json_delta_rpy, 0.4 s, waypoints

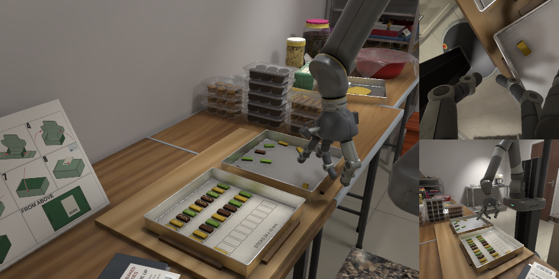R 320 26 85, -20 -1 -98, 88 -43 -17, 26, tips 0 -26 176, 30 125 157, 0 23 178, -30 124 157. Camera -60 897 608, 63 -65 -43, -72 -69 -1

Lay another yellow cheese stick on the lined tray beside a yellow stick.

{"arm": {"position": {"x": 74.4, "y": 16.1, "z": -9.0}, "rotation": {"roll": 0.6, "pitch": -9.7, "yaw": -38.1}, "thumb": {"thumb_x": 0.0, "thumb_y": -0.1, "thumb_z": 0.0}, "index": {"index_x": 0.0, "index_y": 0.7, "index_z": 0.1}, "middle": {"middle_x": 0.0, "middle_y": -0.2, "middle_z": -0.1}, "ring": {"ring_x": 0.0, "ring_y": 0.3, "ring_z": -0.3}}}
